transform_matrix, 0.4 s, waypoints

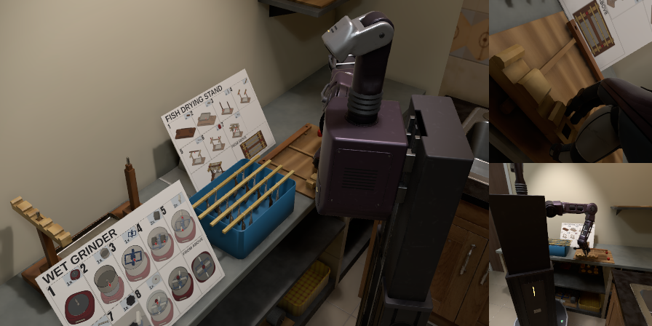R 78 -483 37, -15 -26 -95, 87 -50 0, 33, tips 13 17 104, 20 63 105, 5 62 106, -8 34 55, -18 33 50. Base. Camera 167 907 1079, 11 -79 -60, -99 -14 1
matrix: 0.475 0.867 -0.154 0.078 0.826 -0.499 -0.263 -0.483 -0.305 -0.003 -0.952 0.037; gripper: 0.033; thumb: 0.013 0.017 0.104; index: 0.020 0.063 0.105; middle: 0.005 0.062 0.106; ring: -0.008 0.034 0.055; little: -0.018 0.033 0.050
base: 0.000 0.000 0.000

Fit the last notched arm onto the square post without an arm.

matrix: 0.474 0.867 -0.155 0.077 0.825 -0.499 -0.264 -0.483 -0.306 -0.003 -0.952 0.034; gripper: 0.024; thumb: 0.013 0.022 0.104; index: 0.020 0.058 0.105; middle: 0.006 0.056 0.106
